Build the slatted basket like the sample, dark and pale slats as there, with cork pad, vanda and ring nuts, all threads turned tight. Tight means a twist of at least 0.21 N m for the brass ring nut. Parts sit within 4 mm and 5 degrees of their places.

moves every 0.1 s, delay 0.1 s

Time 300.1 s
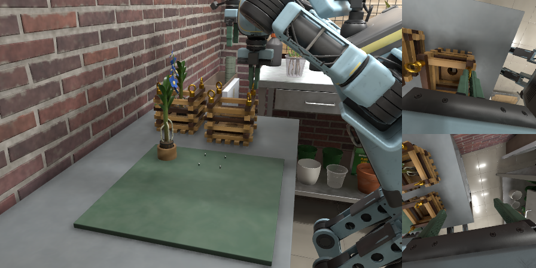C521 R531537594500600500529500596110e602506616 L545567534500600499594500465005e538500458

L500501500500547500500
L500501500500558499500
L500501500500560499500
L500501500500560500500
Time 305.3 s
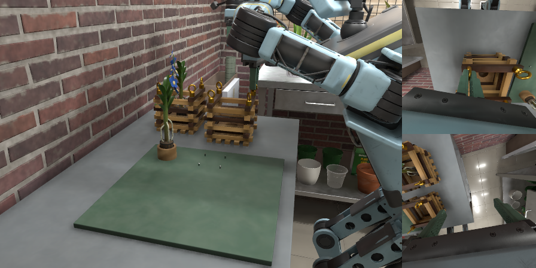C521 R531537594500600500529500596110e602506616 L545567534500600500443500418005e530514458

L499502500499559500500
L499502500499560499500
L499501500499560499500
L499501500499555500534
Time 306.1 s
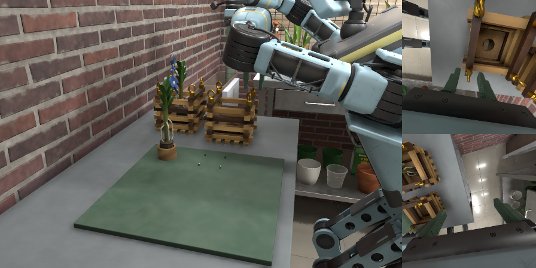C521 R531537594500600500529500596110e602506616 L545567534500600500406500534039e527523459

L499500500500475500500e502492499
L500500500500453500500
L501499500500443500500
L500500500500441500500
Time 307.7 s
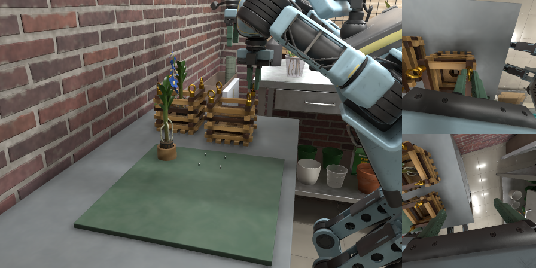C521 R531537594500600500529500596110e601506615 L545567533500600500592500462007e536502457

hold
hold
hold
L500501500500525500500
L500501500500550500500
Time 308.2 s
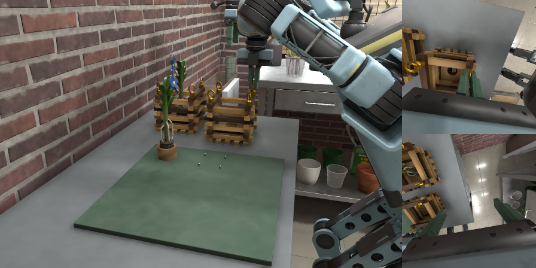C521 R531537594500600500529500596110e601506615 L545567533500600500594500466005e537501458

L500501500500560500500e491514500
L501502500499560499500
L501502500499560500500
L501502500500561500500
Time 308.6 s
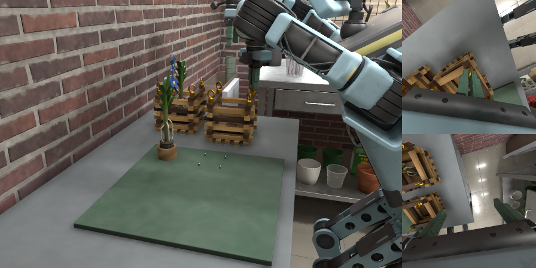C521 R531537594500600500529500596110e602506615 L545567534500600500541500409005e533507458

L500502500500561499500
L500502499499560499500
L500502499499560500500
L500502499499560499500
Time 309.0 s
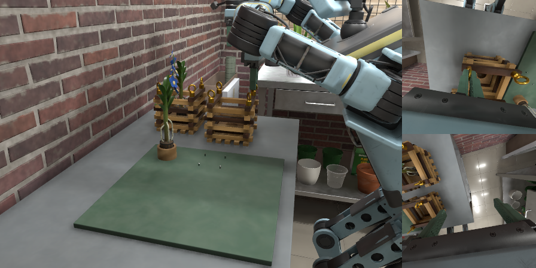C521 R531537594500600500529500596110e602506616 L545567534500600500453500412005e530514458

L500502499499560499500e496512501
L500502499499560500500
L499501499499559500500
L499501499499556500534
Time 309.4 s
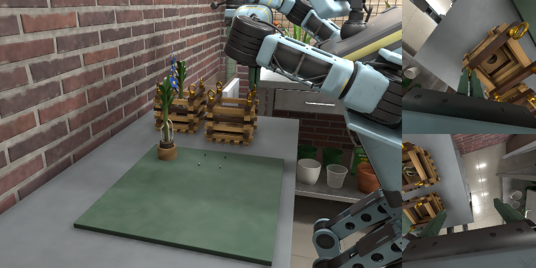C521 R531537594500600500529500596110e602506616 L545567534500600500402500481005e528519459

L499501499499535500500
L500500499499512500500
L500500500500502500500
L500500500
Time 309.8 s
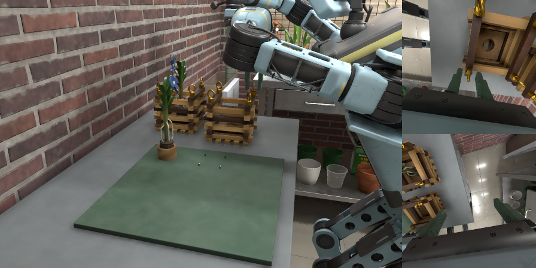C521 R531537594500600500529500596110e601506615 L545567533500600500406500534038e527523459

hold
L500500500500496500500
L500500500500475500500
L500500500500453500500
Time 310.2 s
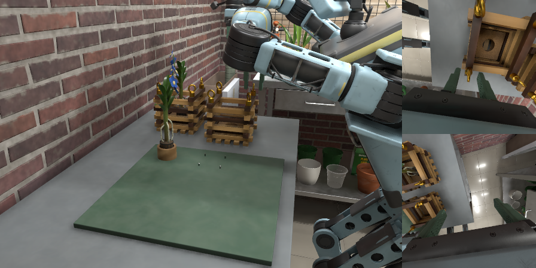C521 R531537594500600500529500596110e601506615 L545567533500600500405500532039e527523459

L500499500500442500500e504486498
L500500500500440500500
L500500500501440500500
L500500500500441500500
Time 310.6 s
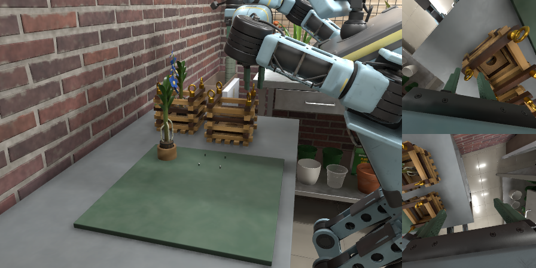C521 R531537594500600500529500596110e601506615 L545567533500600500406500466039e528518459

L500500500500441500500
L500500501500441501500
L500500500500441500500e508482499
L500499500500440500500
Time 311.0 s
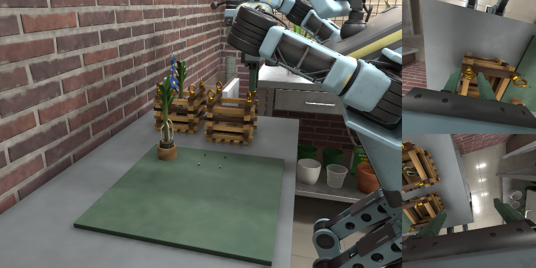C521 R531537594500600500529500596110e601506615 L545568533500600500468500405039e530513458

L500499500500440500500
L500500500500441500488
L500500500500440501500
L500500500500445501461
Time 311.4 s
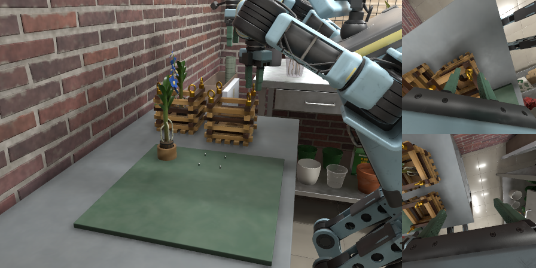C521 R531537594500600500529500596110e602506616 L545567534500600500564500423039e534505458

L501500500500465500500
hold
hold
L500500500500504500500
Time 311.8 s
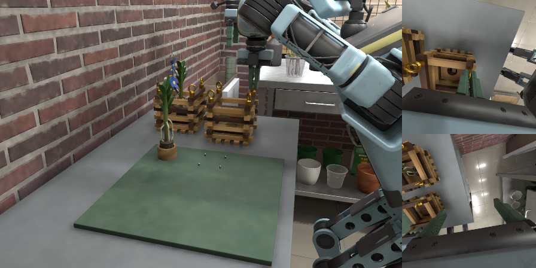C521 R531537594500600500529500596110e602506616 L545567534500600500594500466006e537501458

L500501500500525500500
L500501500500547500500
L500502500500558500500
L500502500500560499500
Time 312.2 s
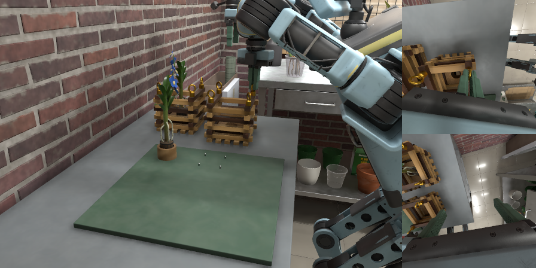C521 R531537594500600500529500596110e602506615 L545567534500600500576500435005e535504458

L500502500500560499500
L500502500500560500500
L500502500500560500500e494513501
L500502499499560499500
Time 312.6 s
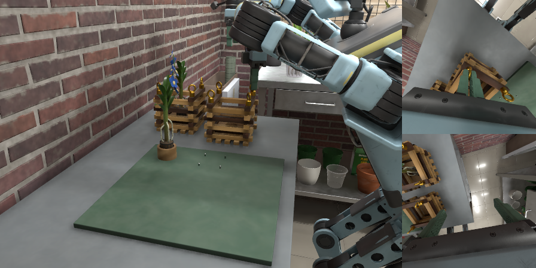C521 R531537594500600500529500596110e602506615 L545567534499600500497500400005e531512458

L500502499499560499500
L500502499499560500500
L500502499499560499500
L500502499499560499500
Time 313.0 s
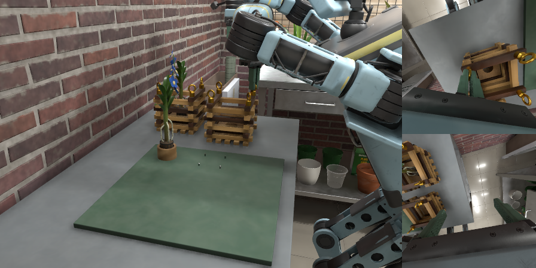C521 R531537594500600500529500596110e602506616 L545567534499600500420500440005e529517458

L500501499499559500500
L500501499499556500500e498508502
L500501499499535500500
L499501499499512500500
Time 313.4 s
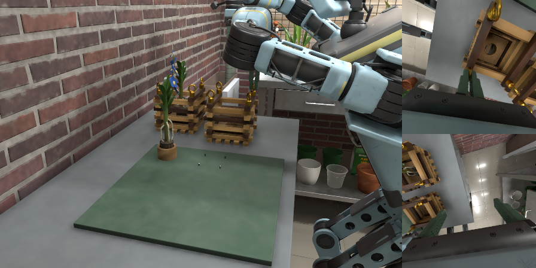C521 R531537594500600500529500596110e602506616 L545567534500600500401500514005e527522459

hold
hold
L499501500499500500534
hold
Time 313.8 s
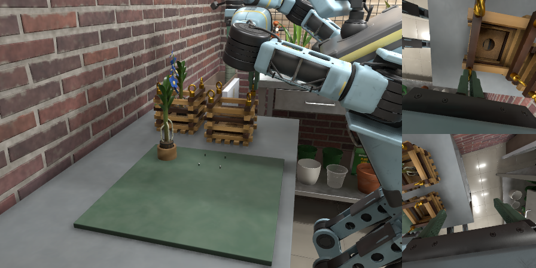C521 R531537594500600500529500596110e602506616 L545567534500600500406500534005e527523459

hold
hold
hold
hold
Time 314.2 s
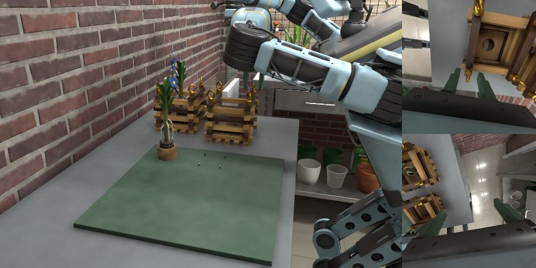C521 R531537594500600500529500596110e602506616 L545568534500600500406500535039e527523459

L500500500500495500500
L500500500500475500500
L501499500501453500500
L501499500501443501500
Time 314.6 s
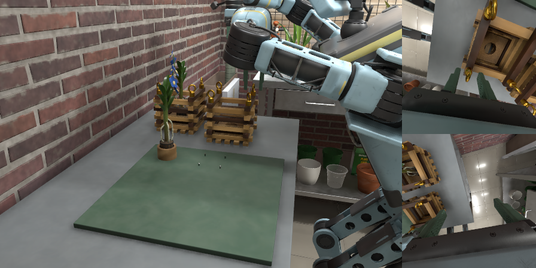C521 R531537594500600500529500596110e602506616 L545568534500600499402500519039e527522459

L500500499500441501500
L500500500500440500500e505486499
L500500500500440500500
L500500500500441500500
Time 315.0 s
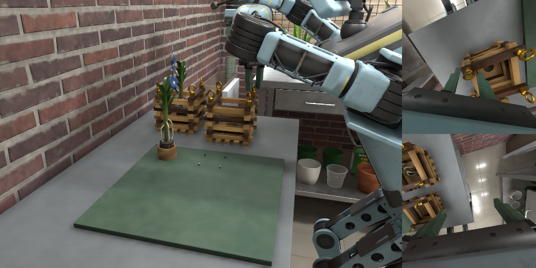C521 R531537594500600500529500596110e602506616 L545568534500600500430500428039e529517458

L500500500501441500500
L500500500501440500500
L500499500500440500500e508483499
L500500500500441500500
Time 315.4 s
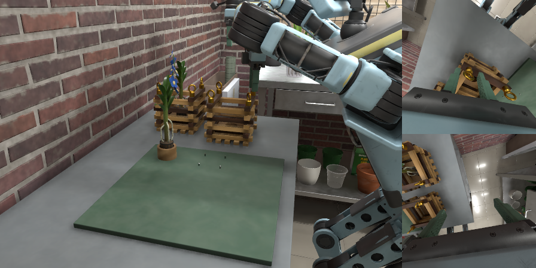C521 R531537594500600500529500596110e602506615 L545568533500600500513500401039e531511457

L500500500500440500488
L500500500500441500500
L500500500500446500467
L500500500500465500500
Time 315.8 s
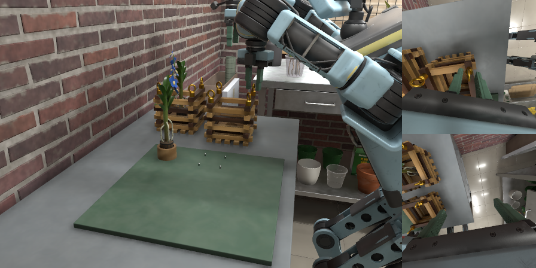C521 R531537594500600500529500596110e601506615 L545568533500600500579500439027e535504457

hold
hold
L500500500500504500500
L500500500500525500500
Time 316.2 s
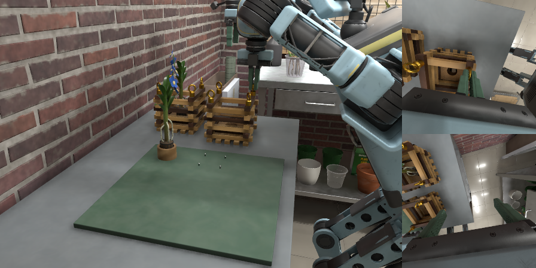C521 R531537594500600500529500596110e601506615 L545568533500600500594500465005e536502458

L500501500500547500500
L500501500500558500500
L500501500500559500500e492514501
L500501500500560500500
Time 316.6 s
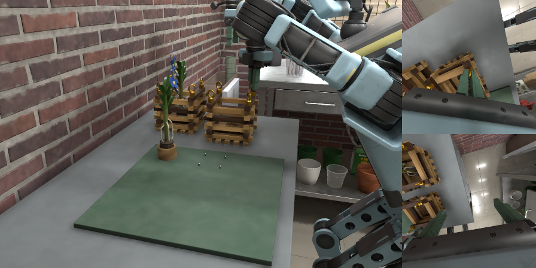C521 R531537594500600500529500596110e602506616 L545568533500600500559500419005e533507457

L500501500499559500500
L500501500499560500500
L500501500500560500500
L500501500500559500500
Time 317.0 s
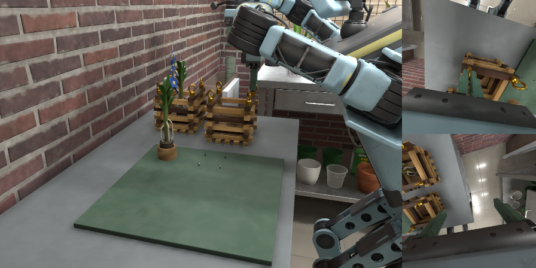C521 R531537594500600500529500596110e602506616 L545568534500600500463500407005e530513458

L500501499499559500500
L500501499499559500500e497510502
L500501499499559500500
L500501499499560500500
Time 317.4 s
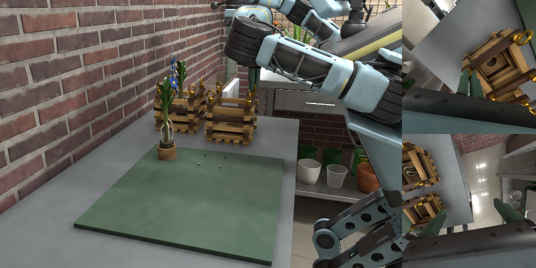C521 R531537594500600500529500596110e602506616 L545568534500600500408500460005e528519458

L500500499499556500534
L500500499499535500500
hold
hold
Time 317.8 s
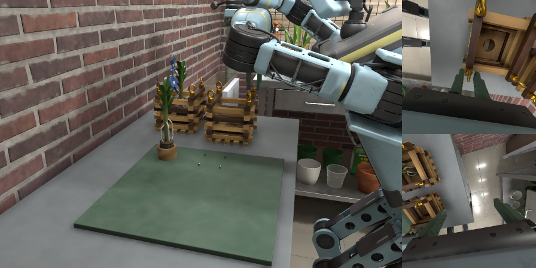C521 R531537594500600500529500596110e602506615 L545568533500600500406500534029e527523459

hold
hold
L499500500500496500500
L500500500500475500500
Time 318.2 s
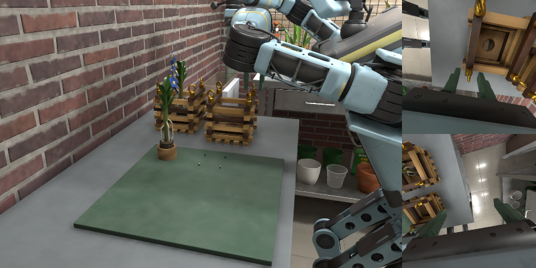C521 R531537594500600500529500596110e602506615 L545568533500600500406500533039e527523459

L500500500500453500500
L500500501500443500500e504486498
L500500501500441500500
L500500500500441500500
